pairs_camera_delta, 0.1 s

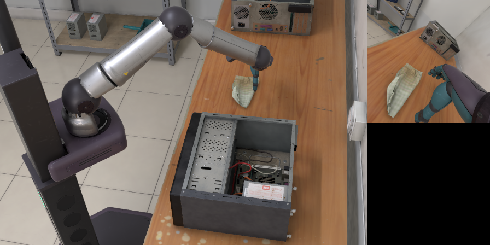R 278 -176 1819, 9 63 77, 20 -77 60, 96, tips 15 -19 119, 21 100 126, 4 101 125, -12 102 122, -28 101 104. Camera 1252, -7 -72 -69

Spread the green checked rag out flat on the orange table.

position x=+3 y=-3 z=-3 rotation rx=+0.4 ry=+0.0 rz=-0.1 grip=-8 thumb thumb_x=+0 thumb_y=+8 thumb_z=+4 index index_x=+0 index_y=-12 index_z=+0 middle middle_x=+0 middle_y=-12 middle_z=+0 ring ring_x=+0 ring_y=-12 ring_z=+0 little little_x=+0 little_y=-3 little_z=+2
